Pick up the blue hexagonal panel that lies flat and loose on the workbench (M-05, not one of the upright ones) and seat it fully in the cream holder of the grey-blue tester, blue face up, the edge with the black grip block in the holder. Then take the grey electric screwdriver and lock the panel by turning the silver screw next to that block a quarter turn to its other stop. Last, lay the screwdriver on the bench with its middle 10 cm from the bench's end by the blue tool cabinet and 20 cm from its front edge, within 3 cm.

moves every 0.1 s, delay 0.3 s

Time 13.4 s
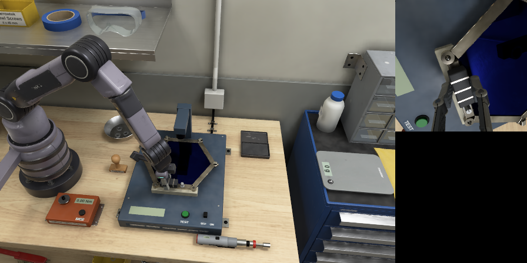C544 R476696398506597524509476597026

hold
hold
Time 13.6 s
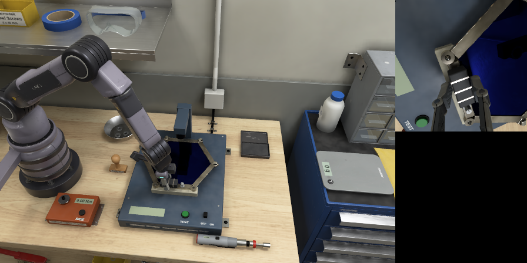C544 R476696398506597523509476597030

hold
R500494500
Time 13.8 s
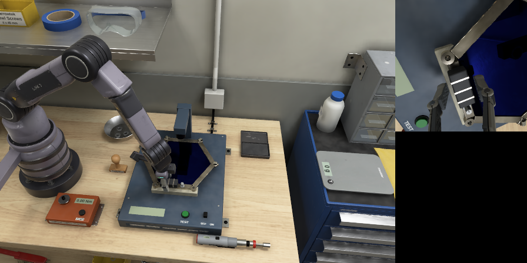C544 R476696398506597523509476597038

R502486500500502500500
R507480500502507499500
R512477500504513498500
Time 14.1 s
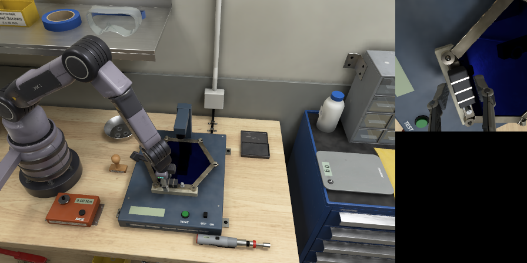C544 R476696398506597524509476597038

R519478499506521496500
R526482498508528495500
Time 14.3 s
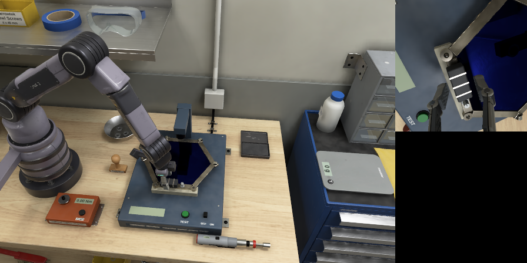C544 R477691398508597524514475596038

R529486496510532496500
R530489494511534496500
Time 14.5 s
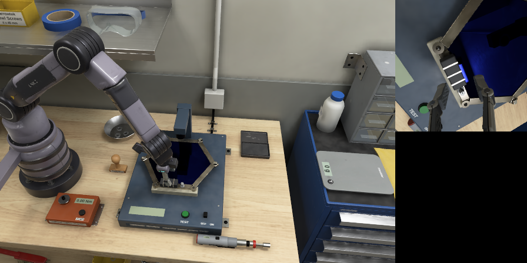C544 R481686398515595527527470591038

R529491493513535496500
R529493491514534496503
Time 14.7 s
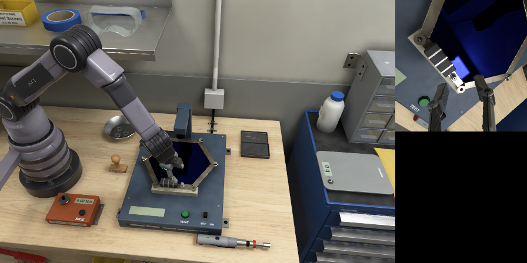C544 R486683398522593529542465584038

R527494489515533497500
R526495488515533497504
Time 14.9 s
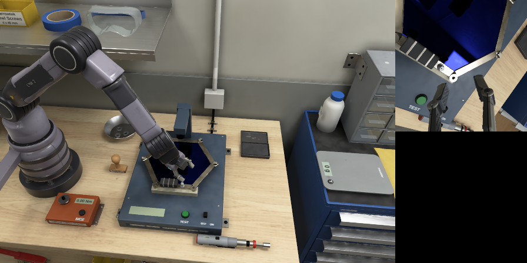C544 R493681396532590530561456566038

R524497486516533498500
R523499484517533498500
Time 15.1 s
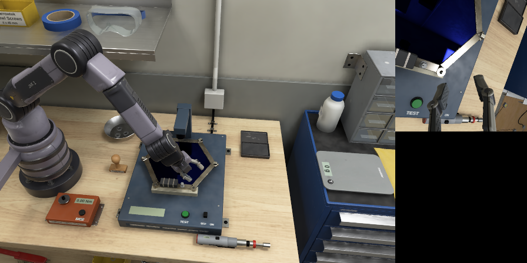C544 R500679393545584530576447537041

R522500482518532498500
R520503482519531498503
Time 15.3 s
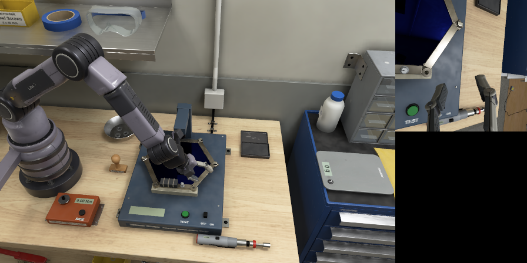C544 R506679390553580527581443510042

R518505481519531498500
R516508479519531498500
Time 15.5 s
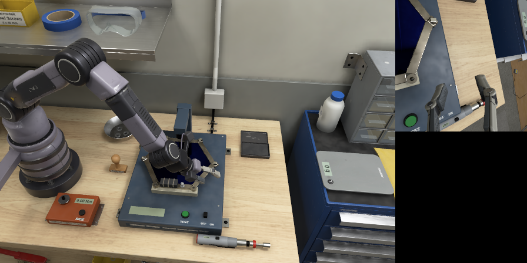C544 R511679387561576524580442482042

R515510477520531498500
R513512477520531498500
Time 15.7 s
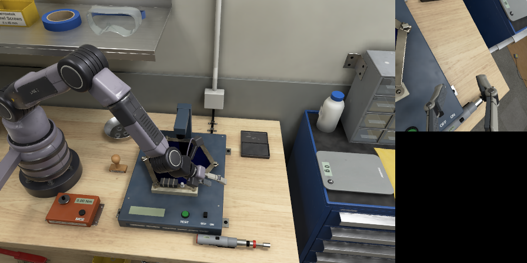C544 R514679384565573521574444462045

R511515477520530498500
R510517476521530498500
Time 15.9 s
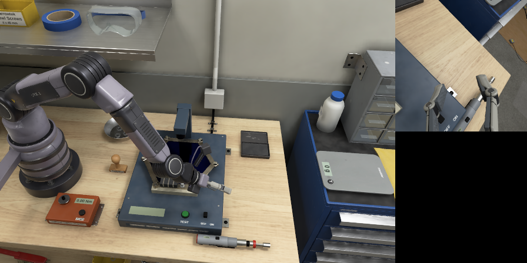C544 R518682377572568514557454432045

R508520475521529498500
R505523476520528498500
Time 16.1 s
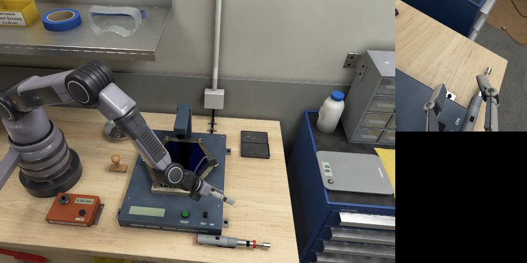C544 R520685372575565508539465415045

R503525480516523498500
R502526485512517498500
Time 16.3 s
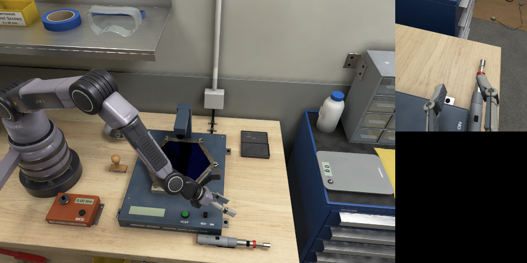C544 R522688368577564503523476406045

R501522491507511498500
R500515496503505499500
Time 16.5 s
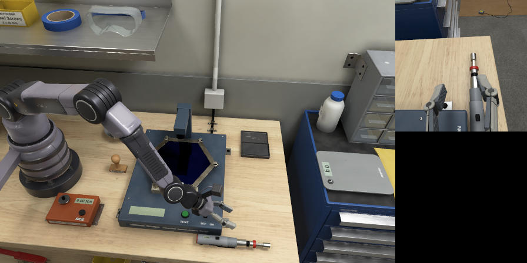C544 R523695362578562495500493400045

R500507499
R500503500500500500500
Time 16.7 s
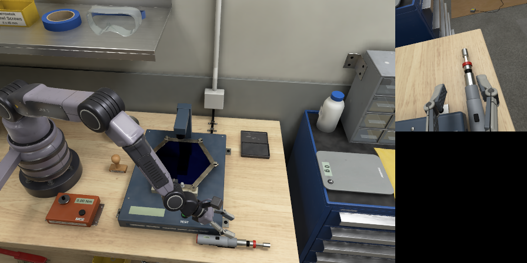C544 R523699360578562493492498400045

hold
hold
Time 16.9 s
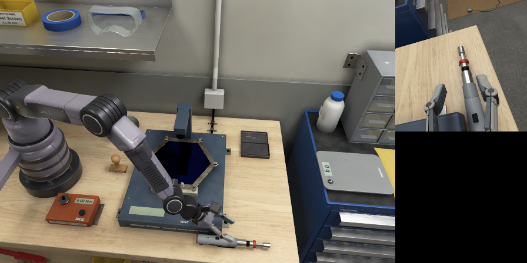C544 R523702360578562492490500401045

R506501497500499502497
R512504493501499504495
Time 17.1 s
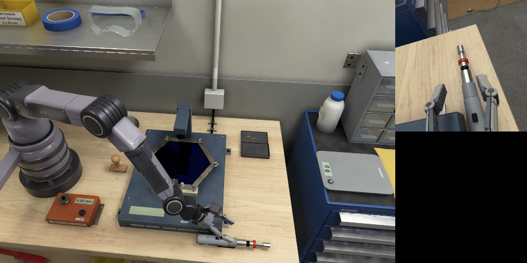C544 R523702360578561492489500401045

R513511494501500506500
R511516497500500506500
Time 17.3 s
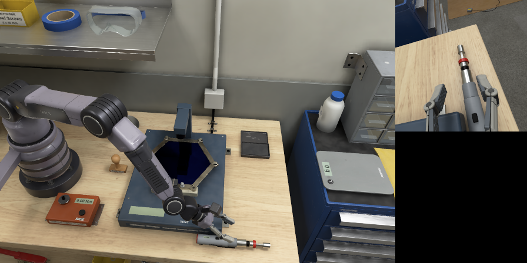C544 R524702359578562492490500401045

R508518499500500504500
R505519499500500503500
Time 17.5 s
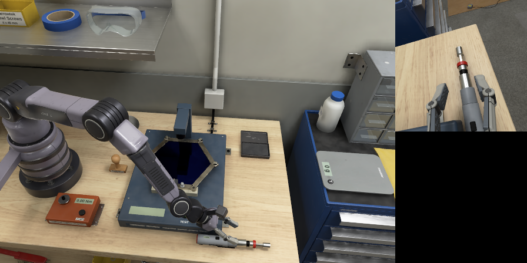C544 R527703358576565493490500400040

R503517499
R501512500
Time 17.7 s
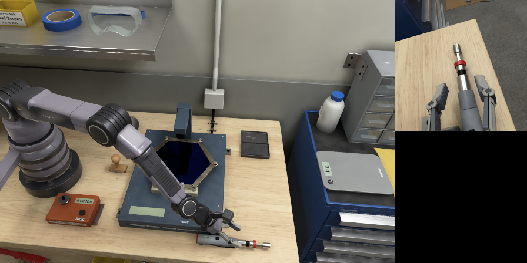C544 R529707357573568493491500400040

R500508500
R500504500
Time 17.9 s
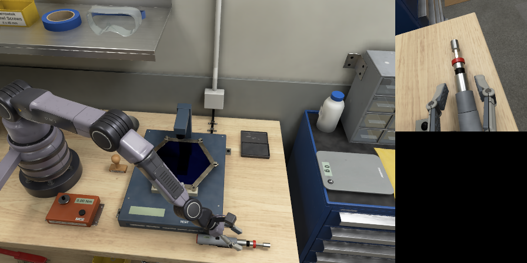C544 R530712357572569493491500400040

R500502500
hold
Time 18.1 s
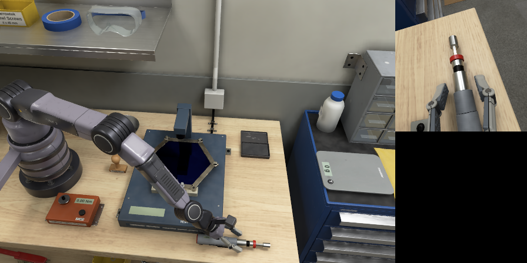C544 R530714357572569493491500400040

hold
R500500500500500500481
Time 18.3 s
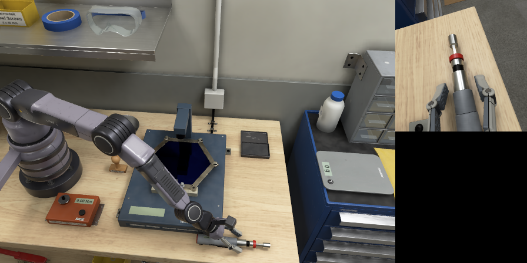C544 R530714357572569493491500400040

hold
hold
hold
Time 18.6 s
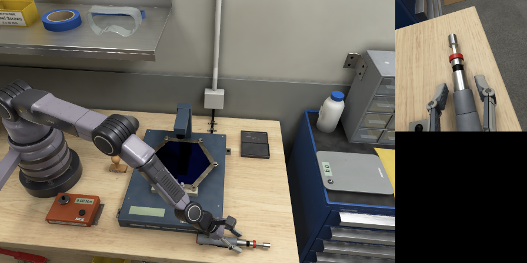C544 R530715357572569493491500400040

hold
hold
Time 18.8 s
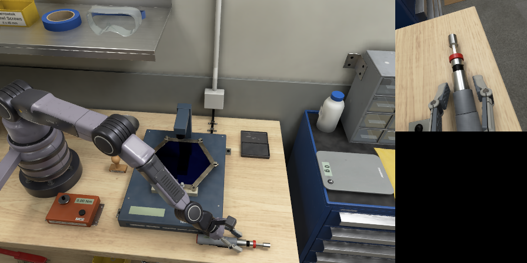C544 R530715357572569493491500400032

R500500499
R500500496
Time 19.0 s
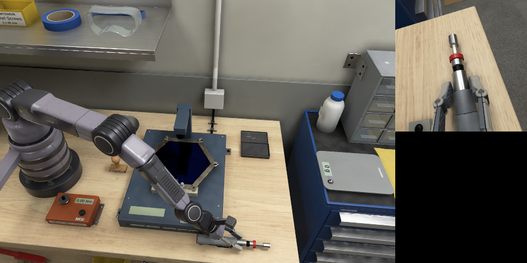C544 R530715357572569493491500400026

R499500493
R499500491
R499500490
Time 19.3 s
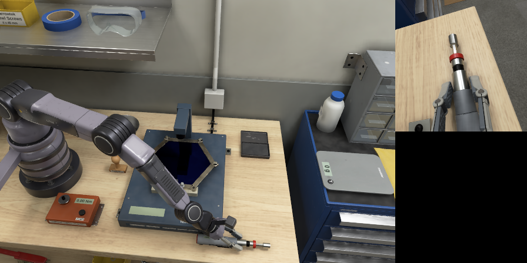C544 R530715357572569493491500400026

R499500491
R499500493500500500510
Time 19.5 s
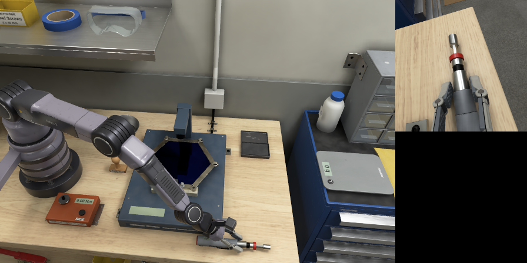C544 R530715355572569493491500400026

hold
hold
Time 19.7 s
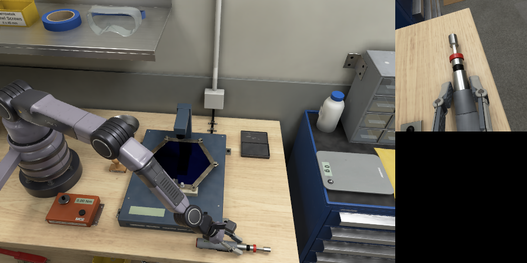C544 R529715353572569493491500400026

hold
hold
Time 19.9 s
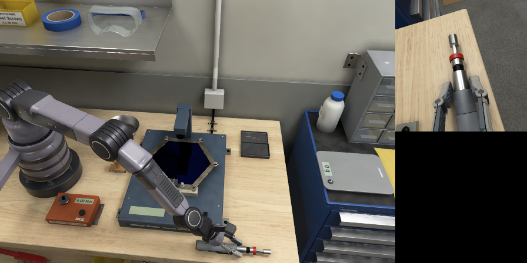C544 R529715352572569493491500400027

R496501501500500498500
R492501501500500496500
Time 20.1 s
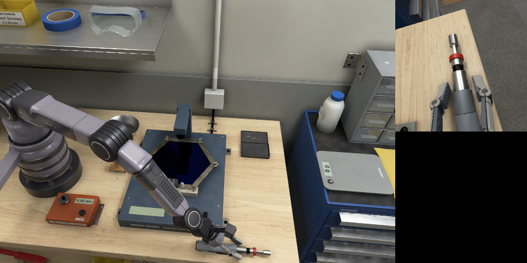C544 R529715352572569493491500400036

R490501501500500495500
R489501501500500494500
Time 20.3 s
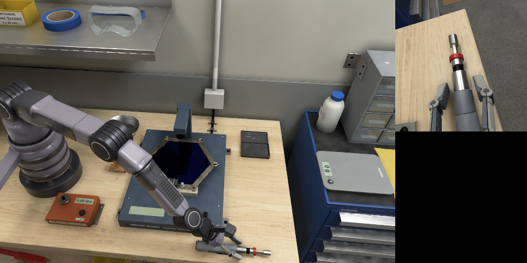C544 R529715352572569493491500400036

R490501500499500495500
R493501500499500497500
